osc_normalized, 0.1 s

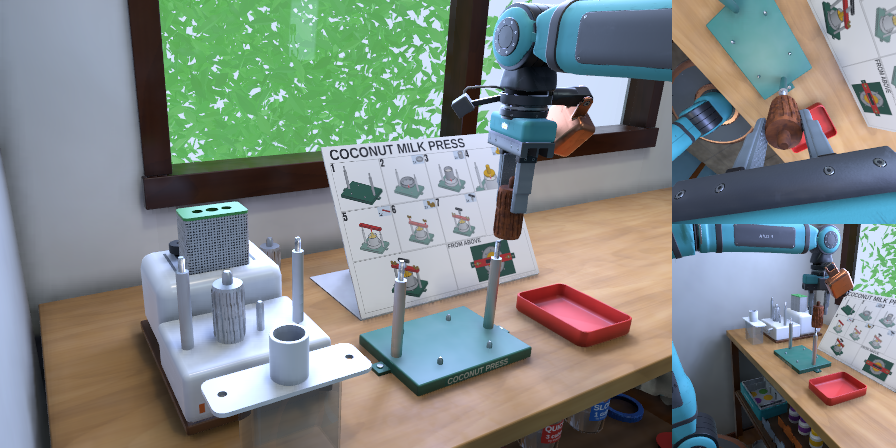R 494 -47 1047, 0 1 -100, 93 -36 0, 39. Camera -53 550 1265, 83 -46 -32, -48 -88 2

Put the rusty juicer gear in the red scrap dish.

[-0.020, -0.163, -0.056, 0.000, -0.002, -0.043, 0.47]
